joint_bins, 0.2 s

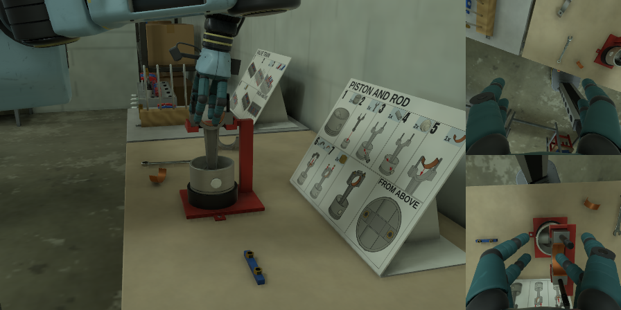R joints 99 41 -99 114 106 -84 2, 374 -99 217, -18 7 -98, 35 94 0, 77, tips 19 -28 131, 19 65 132, -19 28 131, -19 -28 131. L joints 146 72 -114 108 -65 113 -53, 377 346 422, 0 0 -100, 0 -100 0, 112, tips 19 66 131, 19 -66 131, -19 -66 131, -19 66 131. Torso joints 741. Base. Camera -26 -833 416, 51 80 -33, 84 -54 0

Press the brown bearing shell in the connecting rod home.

125 128 126 128 125 130 128 178 128 128 128 128 128 128 128 128 128 128 128 128 128 128 128 128 128 128 128 255 128 128 128 128 128 128 128 128 128 128 128 128 128 128 128 128
